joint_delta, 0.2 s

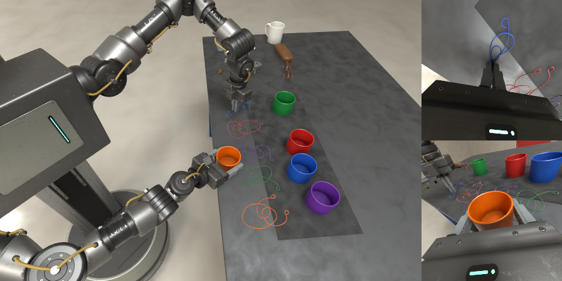R joints 67 -21 -95 68 -6 -10 -109, 438 407 40, 13 96 -25, 99 -13 0, 79. L joints 10 111 -35 108 -61 12 3, 288 643 10, 0 0 -100, 98 -18 0, 4. Torso joints 644. Camera 685 32 679, -42 48 -77, 76 65 -1

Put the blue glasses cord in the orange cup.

R500500500499500500500494 L499500500499500500500499
